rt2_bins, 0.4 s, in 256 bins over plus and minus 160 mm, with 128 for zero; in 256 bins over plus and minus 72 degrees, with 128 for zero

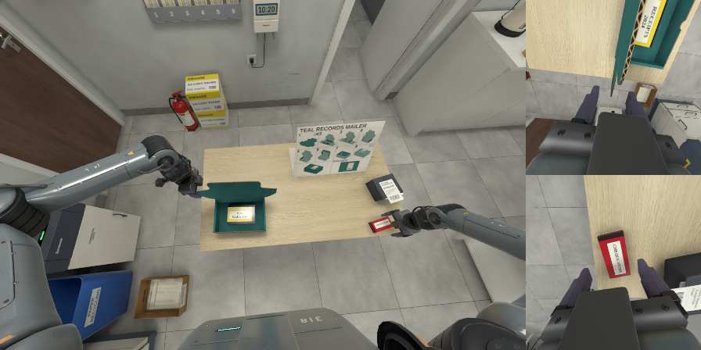R 238 -621 874, 0 1 -100, 99 16 0, 85. L 448 246 1038, -3 0 -100, -100 6 3, 50. Base. Camera 215 -5 1745, 36 -3 -93, -9 -100 0

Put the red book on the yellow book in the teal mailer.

0 131 126 101 128 128 133 80 128 128 128 128 128 128 119 128 128 128
